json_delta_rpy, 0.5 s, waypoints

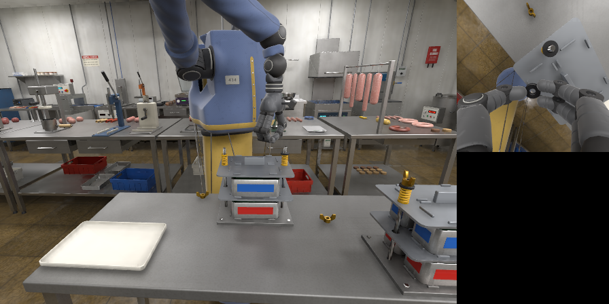R 490 -5 252, 1 -2 -100, 49 -87 2, 17, tips 0 -22 159, 15 16 160, -15 18 160. Base. Camera 1241 -381 485, -92 25 -31, 27 96 -2

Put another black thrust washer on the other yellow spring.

{"arm": {"position": {"x": -7.4, "y": -164.9, "z": 19.2}, "rotation": {"roll": 0.3, "pitch": 0.7, "yaw": -17.3}, "grip": 0.01, "thumb": {"thumb_x": 0.0, "thumb_y": 4.3, "thumb_z": -2.1}, "index": {"index_x": 0.0, "index_y": -3.1, "index_z": -1.3}, "middle": {"middle_x": 0.0, "middle_y": -3.5, "middle_z": -1.6}}}
